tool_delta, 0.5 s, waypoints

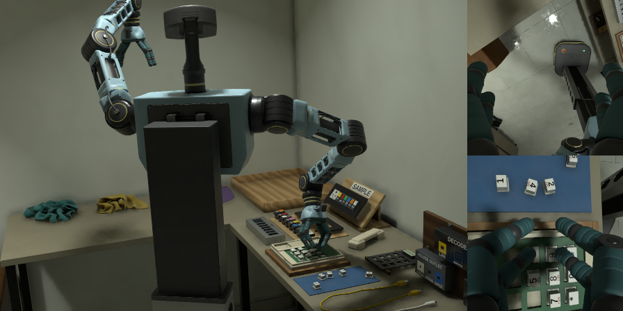R 237 752 1846, -2 84 -54, -94 -20 -28, 20, tips 19 -18 131, 19 18 131, -19 18 131, -19 -18 131. L -370 126 2155, 0 100 0, 98 0 -22, 112, tips 19 66 131, 19 -66 131, -19 -66 131, -19 66 131. Base. Camera 836, -1 22 97, 100 6 0

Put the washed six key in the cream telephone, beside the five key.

R620556607520483507499t500500500i500500500m500500500r500500500 L499501499500500500500 B500500500
